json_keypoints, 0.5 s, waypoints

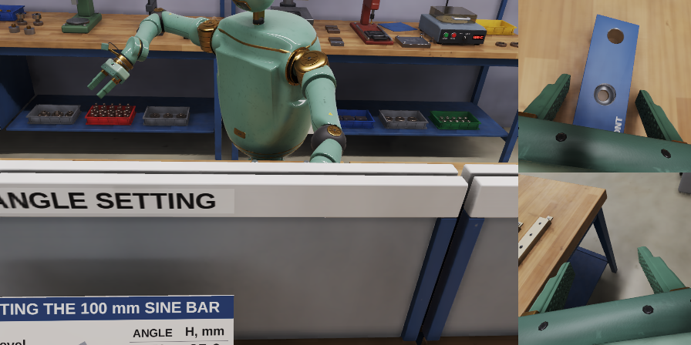R 482 -399 169, 80 -10 -59, -13 -99 0, 80. L 618 470 27, 39 -48 -79, -78 -63 0, 82. Base. Camera 1169 1085 806, -61 -59 -53, -71 70 4
{"right": {"points": [386.0, -386.3, 239.1, 488.5, -349.3, 168.4, 476.0, -448.3, 168.9]}, "left": {"points": [571.4, 527.0, 122.3, 578.0, 437.5, 27.6, 657.4, 502.1, 27.3]}, "base": [0.0, 0.0, 0.000]}

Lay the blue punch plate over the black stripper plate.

{"right": {"points": [385.8, -386.8, 239.0, 488.4, -349.8, 168.3, 475.9, -448.8, 168.8]}, "left": {"points": [571.2, 526.5, 114.1, 593.4, 449.8, 19.2, 641.8, 489.1, 19.2]}, "base": [0.0, 0.0, -0.001]}
